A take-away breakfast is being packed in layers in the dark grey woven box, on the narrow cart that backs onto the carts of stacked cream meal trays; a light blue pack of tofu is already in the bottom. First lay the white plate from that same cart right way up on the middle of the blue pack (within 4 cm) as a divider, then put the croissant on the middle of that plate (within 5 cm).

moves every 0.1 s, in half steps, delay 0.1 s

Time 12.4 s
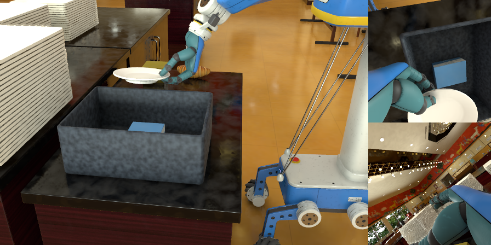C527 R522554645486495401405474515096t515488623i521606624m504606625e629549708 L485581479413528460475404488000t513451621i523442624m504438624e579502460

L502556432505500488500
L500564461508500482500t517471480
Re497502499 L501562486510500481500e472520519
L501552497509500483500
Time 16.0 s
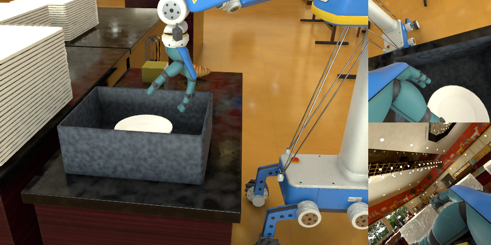C527 R522554645486495401405473515096t515488623i521606624m504606625e629549708 L488587470447581476427442464096t515509624i521398625m504395626e569504468

L513448610518482492500e490478510
L514464624521480492500e487484514
L517478626521480492500
L517482626521480492500
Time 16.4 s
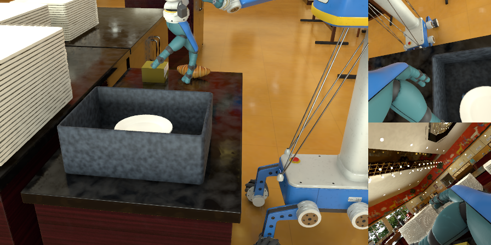C527 R522555645486495401405474515096t515488623i521606624m504606625e629549708 L491579494455587480430451447096t515512623i521395624m504395625e567500470

L517488626519482493500
L517492626520482495500e480506521
L518494628521482497500e477502525
L516496624521482497500
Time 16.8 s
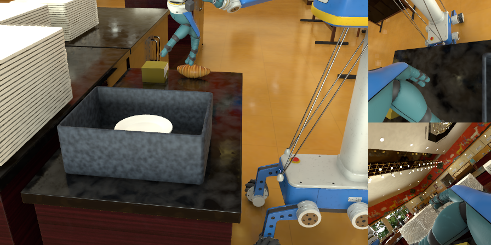C527 R522554645486495401405474515096t515488623i521606624m504606625e629549708 L494578520460591487436462433096t515512623i521395624m504395625e563501474

L517500626521482497500
L517502626520482498500
L519506625520482498500e473514534
L519508625521482500500e473516537
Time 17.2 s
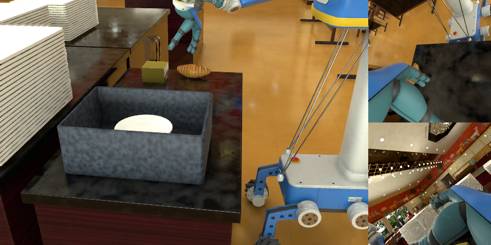C527 R522554645486495401405474515096t515488623i521606624m504606625e629549708 L498579546463593494445474421096t515512623i521395624m504395625e558504480

L518512623521482500500e472516539
L521518624520482502500e474520543
L517518622520484502500e472524548
L520522622520484502500e472522555
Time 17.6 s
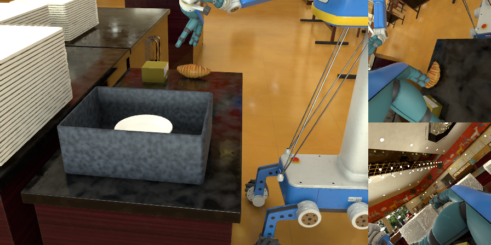C527 R522555645486495401405474515096t515488623i521606624m504606625e629549708 L501583572463593502456485411096t515512623i521395624m504395625e553507489

L519528621520484502500
L519534616518484503500
L518548612518484503500e474532575
L516552604516486504500
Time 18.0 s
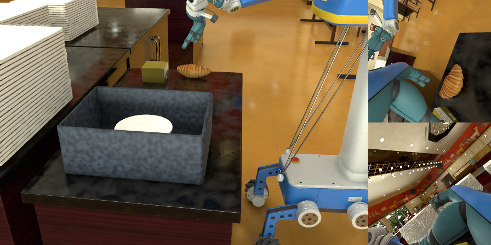C527 R522555645486495401405474515096t515488623i521606624m504606625e629549708 L505590597461592509467496406096t515512623i521395624m504395625e547512503

L514558584
L511560563
L506556534
L505544516
